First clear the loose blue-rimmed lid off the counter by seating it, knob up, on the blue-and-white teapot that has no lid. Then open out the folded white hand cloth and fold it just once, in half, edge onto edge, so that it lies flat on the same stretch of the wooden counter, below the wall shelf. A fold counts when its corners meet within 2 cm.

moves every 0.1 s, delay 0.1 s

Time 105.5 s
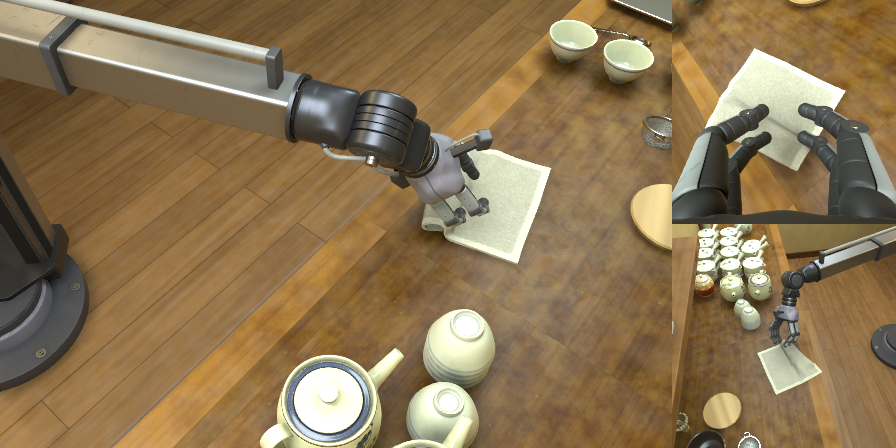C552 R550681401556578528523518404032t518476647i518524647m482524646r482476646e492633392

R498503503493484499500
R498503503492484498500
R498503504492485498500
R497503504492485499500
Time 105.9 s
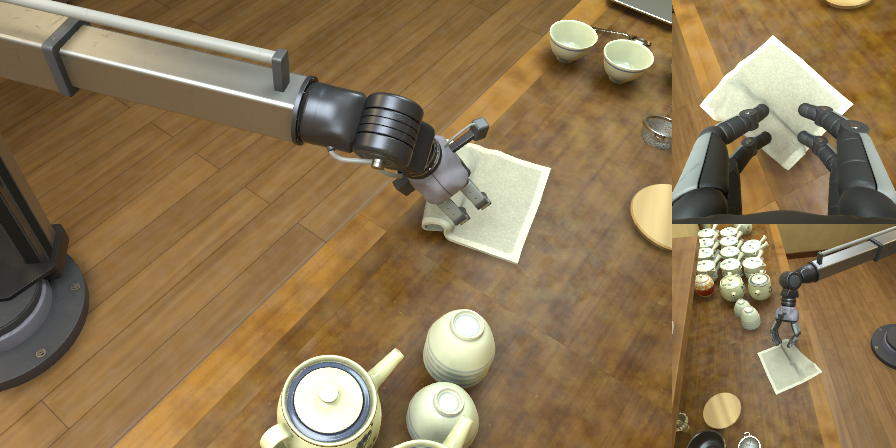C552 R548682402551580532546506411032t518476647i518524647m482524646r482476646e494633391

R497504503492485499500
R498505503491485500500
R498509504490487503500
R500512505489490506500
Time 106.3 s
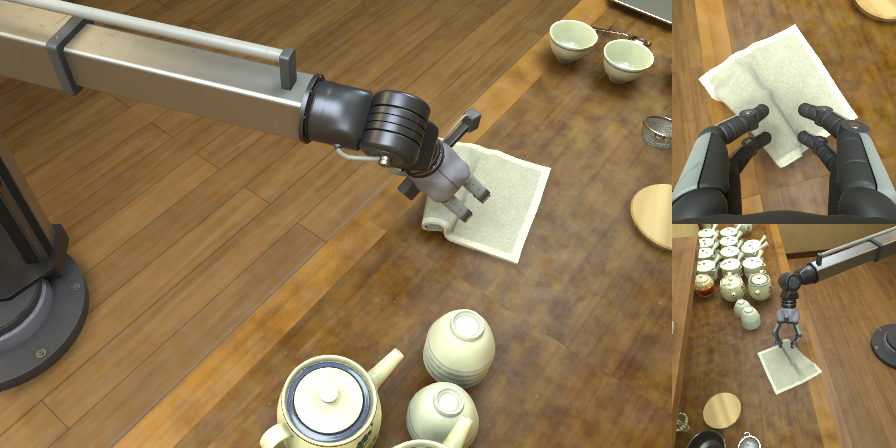C552 R547685404543585531564495423032t518476647i518524647m482524646r482476646e497633393

R501514504488493509500
R501513503488496510500
R501510502490498509500
R501507502492499507500
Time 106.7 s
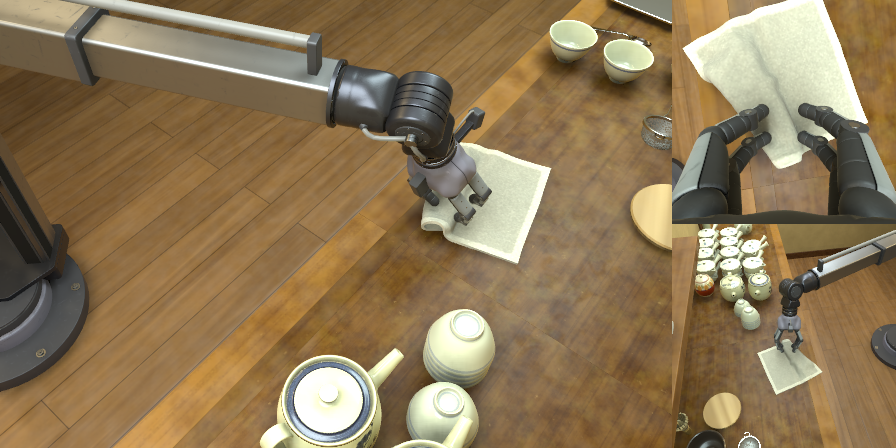C552 R547691405530593519570492429032t518476647i518524647m482524646r482476646e504633400

hold
R500501500
hold
hold
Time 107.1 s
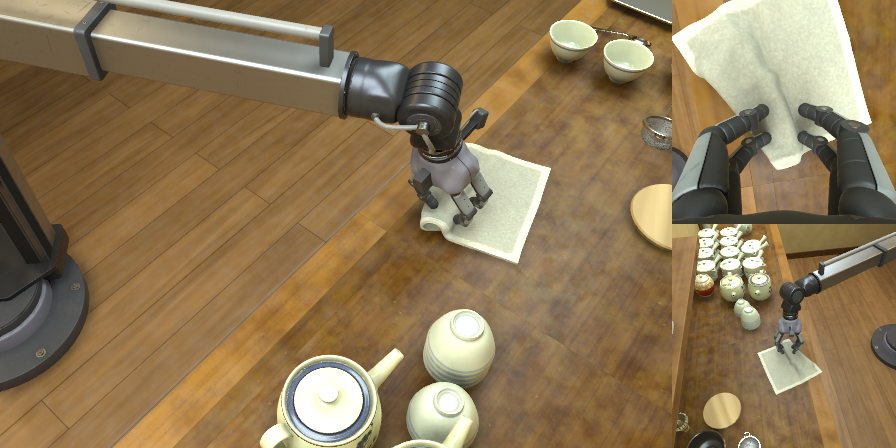C552 R547692405527595515570491430032t518476647i518524647m482524646r482476646e506633402

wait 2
Rt500504500i500497500m500498500r500502500
R499499500t500506500i500495500m500496500r500505500
R499499501501500499500t500506500i500495500m500496500
R499499501t500506500i500495500m500496500r500505500
R499499500501500499500t500506500i500495500m500496500r500505500
R499499500502500499500t500506500i500495500m500496500r500505500
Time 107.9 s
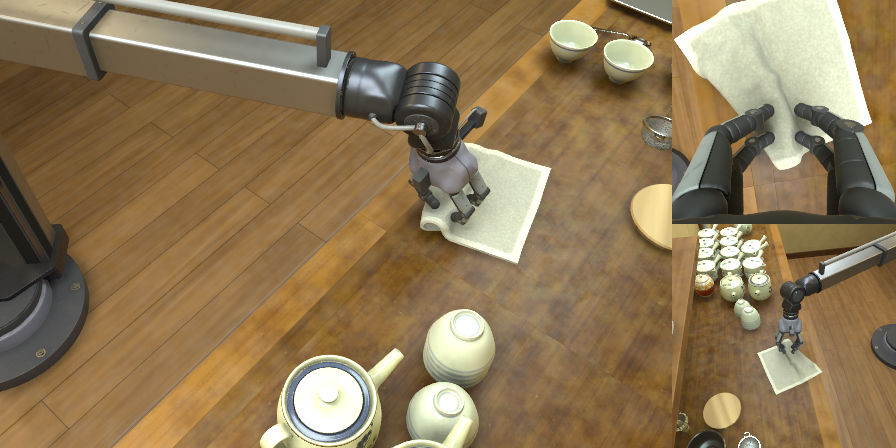C552 R547691405528595516570491430019t518484647i518518647m482520646r482482646e505633402

R498499500502500499500t500506500i500495500m500496500r500505500
R499499501501500498500t500506500i500495500m500495500r500505500
R499498501501500498500t500506500i500495500r500505500
Rt500506500i500495500m500495500r500505500
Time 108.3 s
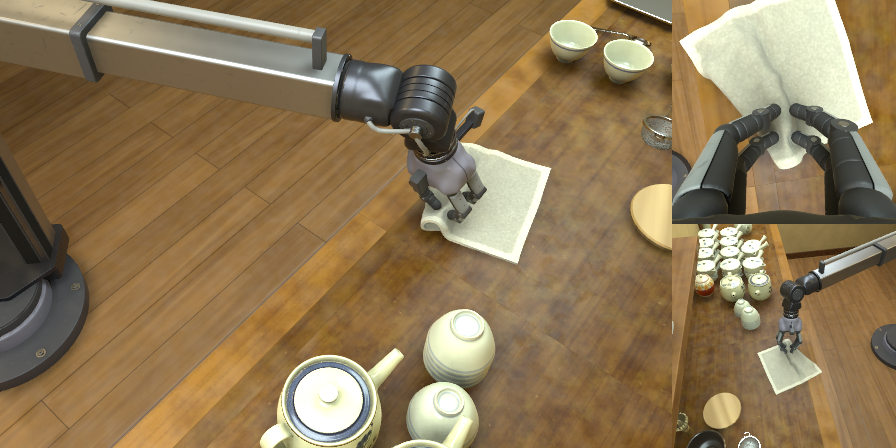C552 R546691406530594518570491429005t518491647i518513647m482515646r482487647e503633401

R500499499501500499500t500506500i500494500m500495500r500505500
Rt500506500i500494500m500495500r500505500
Ri500494499m500495500r500505500
Ri500492499m500494500r500506500
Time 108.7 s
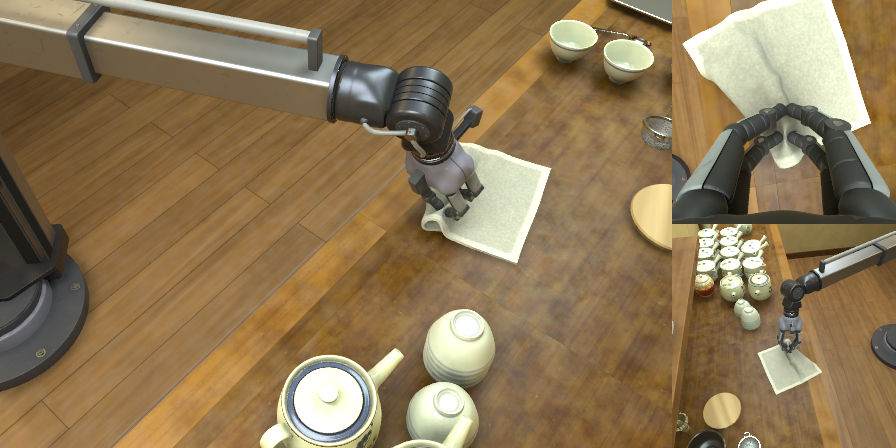C552 R546690405531593519570491429000t518497648i518509648m482511647r482491647e503633400

Ri500491498m500493499r500507499
Ri500491498m500492498r500508498
Rt500504498i500494498m500495498r500506498
Rt500512494i500483492m500484493r500516492
Rt500521487i500470482m500471483r500529482
Rt500529480i500459470m500459472r500540471
Rt500530480i500458469m500458471r500541470
Ri500458469r500541470
hold
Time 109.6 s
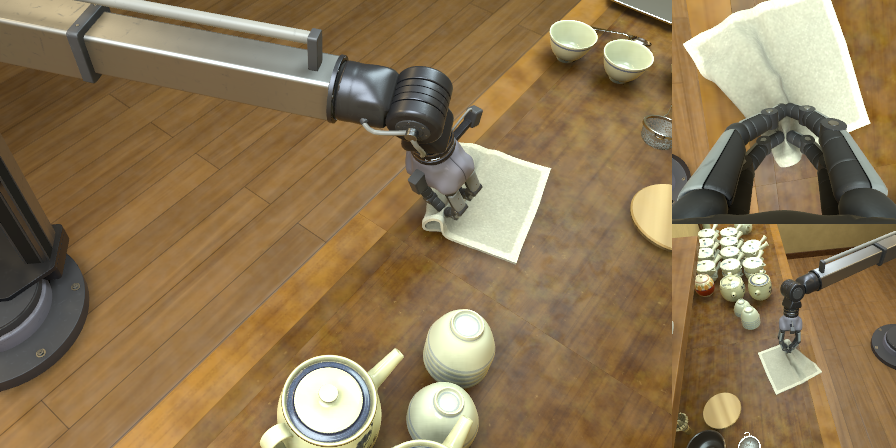C552 R546690406531593519570491429000t518498647i518507648m482510648r482493648e503633401

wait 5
R500496500e501496500
R500489500e501488500
R500480500e500482500
R499476500e500478500
R499478500e501477500
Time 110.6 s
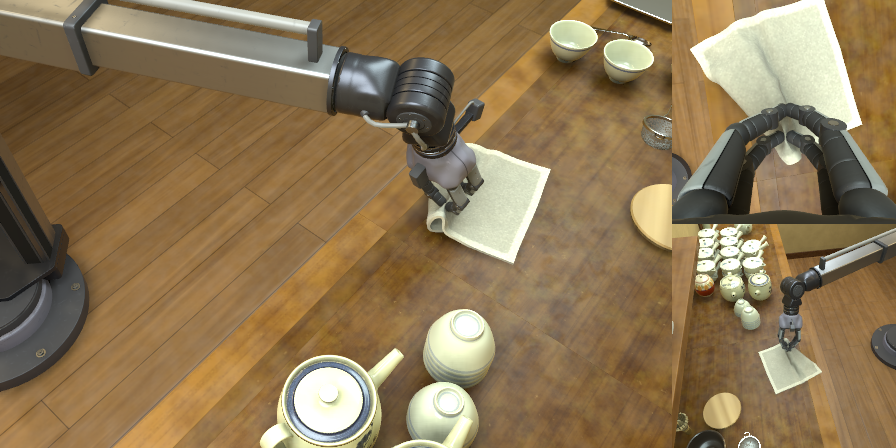C552 R546685406532593520570491429000t518498647i518507648m482510648r482493648e503626401

R500484500e501483500
Re502492500
R500499500
hold
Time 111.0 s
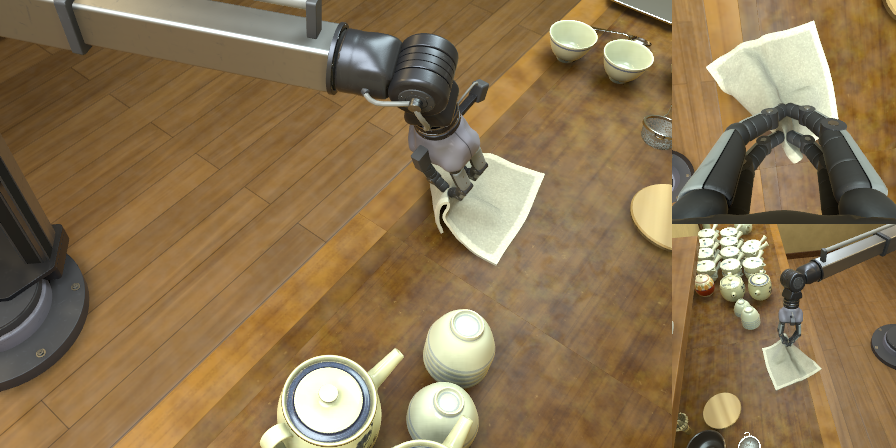C552 R546679406531593519570491429000t518498647i518507648m482510648r482493648e503622401

hold
hold
hold
hold
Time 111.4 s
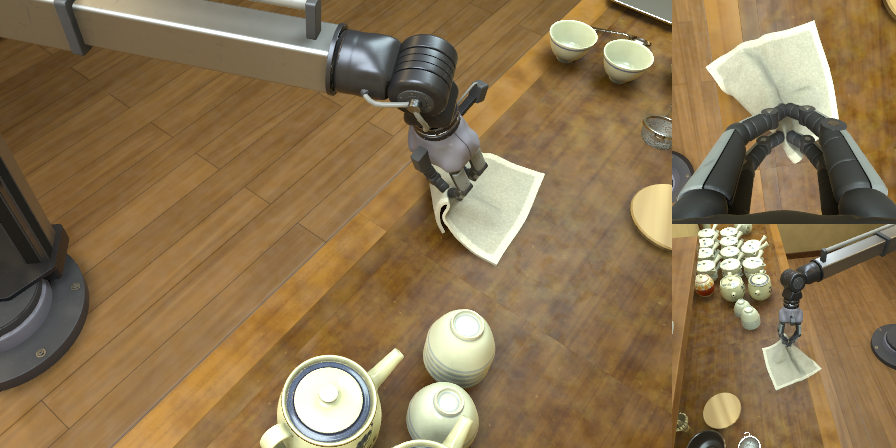C552 R546679406531593520570491429000t518498647i518507648m482510648r482493648e503622401

hold
hold
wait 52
R504499497500502501500
R508499494500503500500
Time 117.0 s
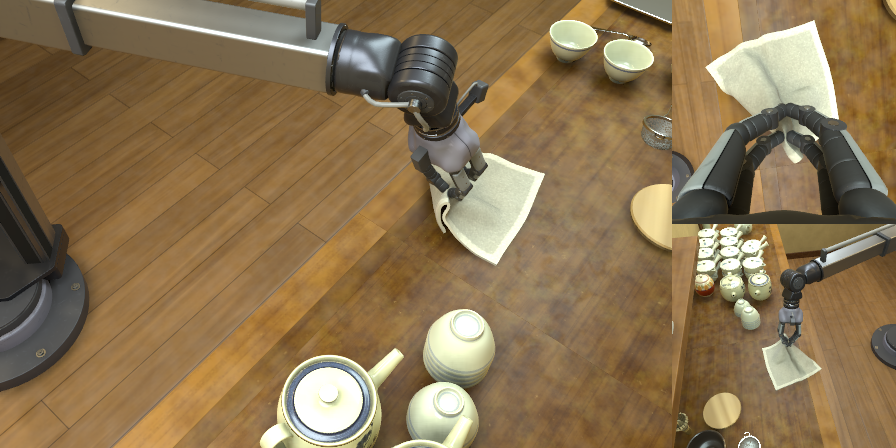C552 R547679405531593519569491429000t518498647i518507648m482510648r482493648e503622400

R511499490501504499500
R512499488502505498500
R512496488504506496500
R511494489505505494500
